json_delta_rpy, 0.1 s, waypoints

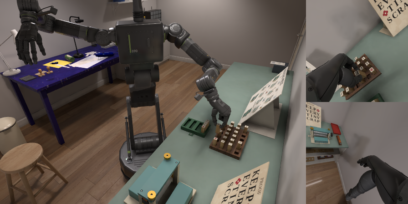R 395 -464 479, 0 0 -100, 100 0 0, 96, tips 15 -12 123, 21 106 124, 4 106 125, -13 107 122, -28 104 102. L 550 332 120, 0 0 -100, -75 -66 0, 3, tips 15 -34 124, 16 -60 125, 6 -44 66, -9 -40 58, -21 -40 53. Base. Camera 1251 -74 722, -85 10 -52, 13 99 -3

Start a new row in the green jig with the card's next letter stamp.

{"right": {"position": {"x": -0.9, "y": 1.1, "z": 0.6}, "rotation": {"roll": -0.1, "pitch": 0.2, "yaw": -0.1}}, "left": {"position": {"x": -32.9, "y": -10.2, "z": 5.3}, "rotation": {"roll": -0.5, "pitch": 0.0, "yaw": -43.1}, "grip": 0.00, "thumb": {"thumb_x": 0.9, "thumb_y": -11.2, "thumb_z": -3.2}, "index": {"index_x": 1.4, "index_y": 10.2, "index_z": -3.4}, "middle": {"middle_x": 0.0, "middle_y": 0.0, "middle_z": -3.0}, "ring": {"ring_x": -1.0, "ring_y": -1.0, "ring_z": -2.0}, "little": {"little_x": 0.0, "little_y": -1.0, "little_z": -2.0}}, "base": {"forward": 0.1, "left": 0.0, "turn_left": -0.1}}
